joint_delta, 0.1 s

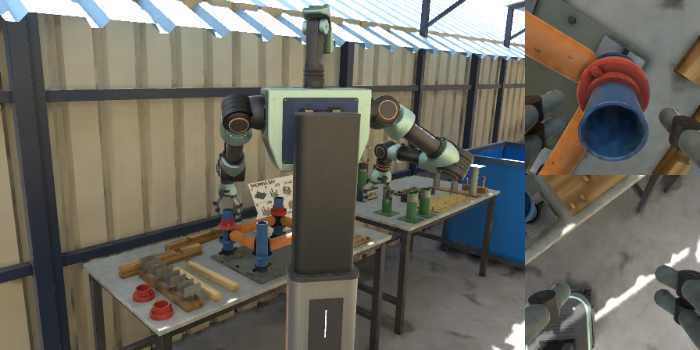R joints -15 58 122 47 -78 117, 422 -388 319, 29 0 -96, 0 -100 0, 73, tips 0 -46 145, 12 45 147, -12 45 147. L joints 40 0 48 0 -88 -118, 616 238 213, -1 -1 -100, 47 88 -1, 82, tips 0 50 145, 12 -49 147, -12 -50 147. Torso joints 873. Base. Camera -1304 357 827, 97 -14 -22, -14 -99 1

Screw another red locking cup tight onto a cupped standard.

R500497500498499498499t500499500i500500500m500501500 L468506607505423505494t500498500i500502500m500504500 B500500500
